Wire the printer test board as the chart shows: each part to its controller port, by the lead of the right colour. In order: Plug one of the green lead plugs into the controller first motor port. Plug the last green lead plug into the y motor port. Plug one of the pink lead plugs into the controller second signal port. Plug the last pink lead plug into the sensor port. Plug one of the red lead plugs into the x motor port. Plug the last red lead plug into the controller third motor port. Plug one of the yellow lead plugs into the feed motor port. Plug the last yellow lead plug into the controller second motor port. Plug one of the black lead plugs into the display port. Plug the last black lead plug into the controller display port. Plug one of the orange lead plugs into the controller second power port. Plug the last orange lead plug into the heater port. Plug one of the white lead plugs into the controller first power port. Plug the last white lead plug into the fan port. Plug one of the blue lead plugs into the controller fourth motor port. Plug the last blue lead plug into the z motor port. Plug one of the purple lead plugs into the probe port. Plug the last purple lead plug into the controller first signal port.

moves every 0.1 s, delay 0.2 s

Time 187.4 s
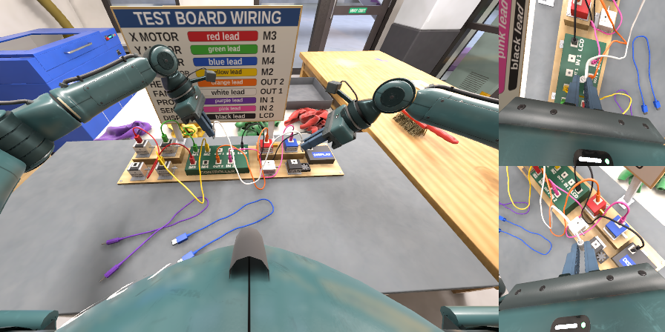C547 R537583350437572529542500591011e621543275 L469583364545589502504500400011e403545302 E500547

R496527507505501511500 L500528507500500494500
R497520502e498509500 L500520503
R498512500500500501500 L500512501
R499507500 L499506500
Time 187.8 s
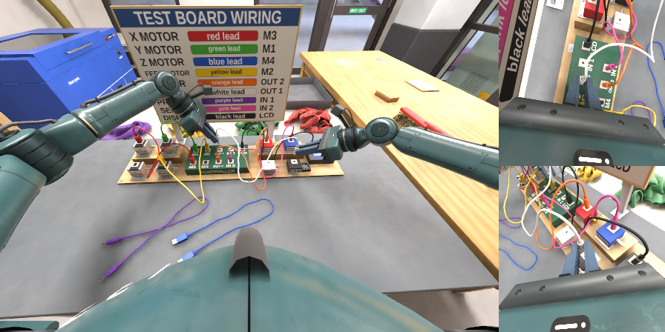C547 R537595354426557536544500590011e621552273 L469595368553585502505499400011e404553301 E500547

L499504499
R499502500
R499502499 L500502500
hold
